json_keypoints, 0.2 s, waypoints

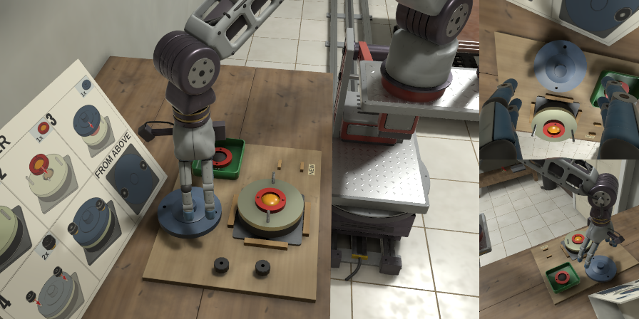R 798 -451 99, 0 1 -100, -97 -23 0, 126, tips 18 -74 147, 18 75 146, -18 74 146, -18 -74 147. Base. Camera 1399 -283 720, -73 -11 -67, -15 99 0
{"arm": {"points": [798.5, -452.3, 218.9, 869.6, -434.5, 99.0, 727.3, -467.5, 98.7], "thumb": [18.4, -73.6, 146.6], "index": [18.4, 74.6, 146.4], "middle": [-18.4, 73.8, 146.5], "ring": [-18.4, -73.7, 146.5]}, "base": [0.0, 0.0, 0.000]}

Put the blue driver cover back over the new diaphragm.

{"arm": {"points": [800.1, -471.3, 217.9, 873.3, -467.3, 98.0, 727.3, -472.6, 97.7], "thumb": [18.4, -73.6, 146.7], "index": [18.4, 74.4, 146.6], "middle": [-18.4, 73.5, 146.7], "ring": [-18.4, -73.6, 146.7]}}
